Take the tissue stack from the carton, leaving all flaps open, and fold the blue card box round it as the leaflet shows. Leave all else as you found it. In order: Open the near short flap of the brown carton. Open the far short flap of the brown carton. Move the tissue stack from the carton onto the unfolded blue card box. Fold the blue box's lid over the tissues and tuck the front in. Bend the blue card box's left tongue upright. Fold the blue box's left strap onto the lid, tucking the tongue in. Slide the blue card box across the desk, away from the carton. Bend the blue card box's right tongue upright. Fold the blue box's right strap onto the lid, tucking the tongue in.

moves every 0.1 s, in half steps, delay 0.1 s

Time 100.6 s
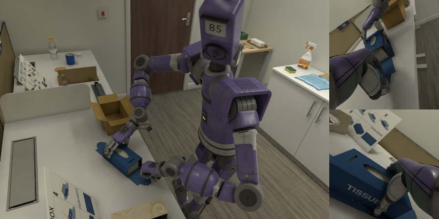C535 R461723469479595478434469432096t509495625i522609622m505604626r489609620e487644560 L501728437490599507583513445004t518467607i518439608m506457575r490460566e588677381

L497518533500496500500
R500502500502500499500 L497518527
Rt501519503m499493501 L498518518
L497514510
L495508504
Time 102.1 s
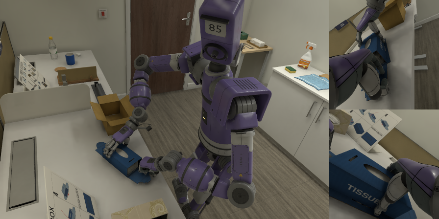C535 R461723469479595478434469431096t509496625i521609622m504605626r489609620e487643560 L499729444490599507584512447006t517469607i518439608m506457575r490460566e586683388

Rt504518503r499499500 L492478507501500504500
L490478508504498505500t500496498
L492484507
Rt505518503r500498501 L493492505t500495498
L500494500
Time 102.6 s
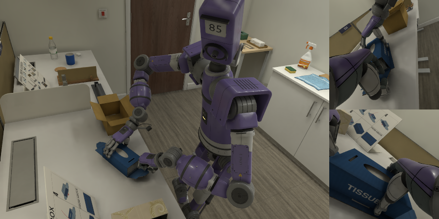C535 R461723469479595478434469431096t509496625i521609622m504605626r489609620e487643560 L497724446487599508584515447005t517468606i518439608m506457575r490460566e585683388

L509490490
L517488472501500502500
L515494448502500506500t500501501
Rt501518502 L509504433505500507500t500503501
L504516437504500505500t500503501
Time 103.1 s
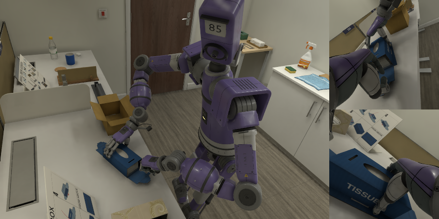C535 R461723469479595478434469432095t512496625i521609622m504604626r489609621e487644560 L500722436484598510583519448002t518465606i518439608m506457575r490460566e591675380

L502518452501500504500t500502501
R500502500 L502510476501500502500
L500502494
Rt500518503
hold
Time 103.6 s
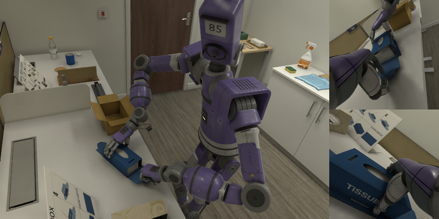C535 R461723469479595478434469432095t512496625i521608622m504604626r489608621e487644560 L500725430482598511583521448004t518467606i518439608m506457575r490460566e592671376

L500506500
L497522499500502500500
L497532497
L497528497
L497520499
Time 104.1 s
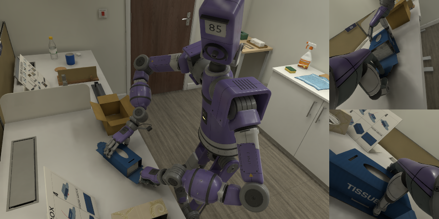C535 R461723469479595478434469432096t511495625i521609622m504604626r489609621e487644560 L500729430483598511582521447004t518467607i518439608m506457575r490460566e591672376

L500516500499500498500
L499510503
Rt499519503r501499500 L495504504499500498500
L494502507
L492500507499500498500
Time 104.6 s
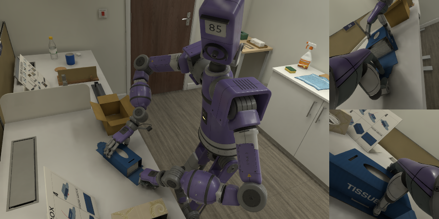C535 R461723469479595478434469432096t511495625i521609622m504604626r489609620e487644560 L499732430484598511582520447004t518467607i518439608m506457575r490460566e590673378

L493500505497500497500
L493498505495500493500
L495498504494500489500
L495498504491500486500
L497498503489500483500t500498498
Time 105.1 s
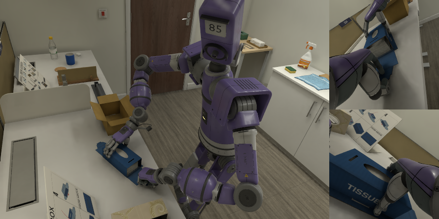C535 R461723469479595478434469432096t510496625i521609622m504605626r489609620e487644560 L498732431490599507583512446006t518468607i518439608m506457575r490460566e588675379

L497498503489500481500
Rt502518503m501493501r500498501 L497500503489502481500
L497500503489502481500t500497498
L497500503490500485500
L497498503
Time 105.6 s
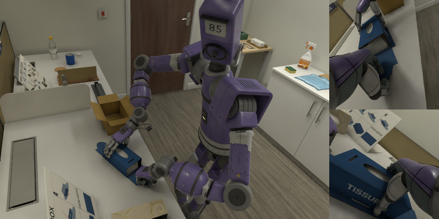C535 R461723469479595478434469432096t510496625i521609622m504605626r489609620e487644560 L499732431507600496583492445005t517468607i518439607m506457575r490460566e579677381

L497498503500500500500
L495498504505500507500i499499501
L492498507505500509500t501496498
L492498507505500507500
L490498508505500507500t501495497
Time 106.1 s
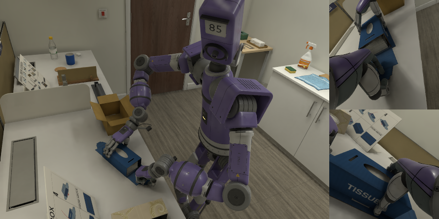C535 R461723469479595478433469432096t510496625i521609622m504605626r489609620e487643560 L498732431505600497583494445006t517469607i518439608m506457575r490460566e579678381

Rt503518503m500492501r500499500 L490500508505500507500i500500499
L491504510506500511500
L492506507509498514500
L495506504510498515500t501498499
Rt500518502r500498501 L499508503507500512500
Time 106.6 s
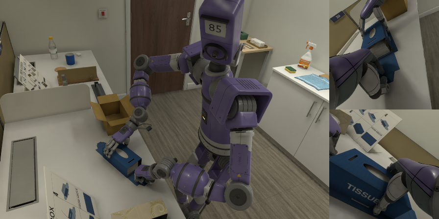C535 R461723469479595478434469432096t511496625i521609622m504605626r489609620e487644560 L495732434494600504584507446001t518464604i518439607m506457575r490460566e582678382

L500508500t501501501
Lt500502502
L500500500t500503503
L500492500
L503486497503500501500t500504503
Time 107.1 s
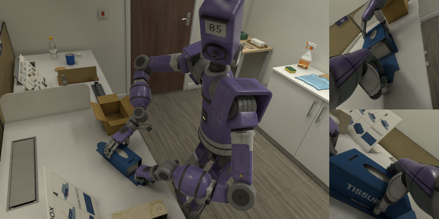C535 R461723469479595478434469432095t511496625i521609622m504604626r489609621e487644560 L495733434491599505583510446002t518464605i518439607m506457575r490460566e583678382

L506482493504500505500t499503503
L511484490505500507500t499503502
L515492488505500507500t499500500
L514498486505500507500
Lt500499499
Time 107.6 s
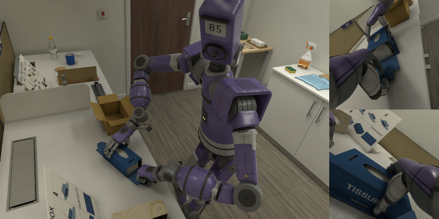C535 R461723469479595478434469432095t511496625i521608622m504604626r489608621e487644560 L498729431486599509583517446005t517468607i518439607m506457575r490460566e588674378

hold
hold
hold
hold
L500508500501500504500
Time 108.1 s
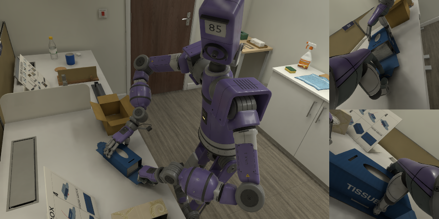C535 R461723469479595478434469432095t511496625i521608622m504604626r489608621e487644560 L498729431486598510582517446005t517467607i518439607m506457575r490460566e588674378

L498516501505500507500
L501516502504500505500
L498510501501500504500
L495504504
L492502507
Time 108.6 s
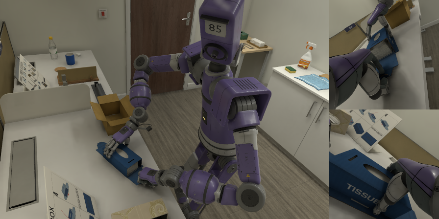C535 R461723469479595478434469432095t511496625i521608622m504604626r489608621e487644560 L498732431482598512582522447005t517467607i518439607m506457575r490460566e589674378

L492498507499500496500
L494494507495500491500
L492488507494500489500
L490480508495500491500t501497499
L489470510t501497498
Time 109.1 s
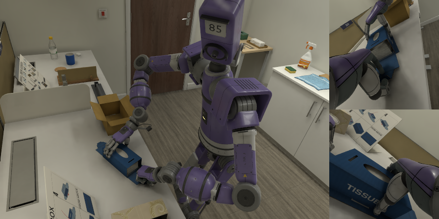C535 R461723469478595478433469432095t510496625i521608622m504604626r489608621e487644560 L496731433487599509583515446007t517469608i518439607m506457575r490460566e587676380

L487464511501500502500t501496498
L484460514505500507500
L481460518505500509500t501496498
L477464519505500507500t501496498
L476468522505500507500
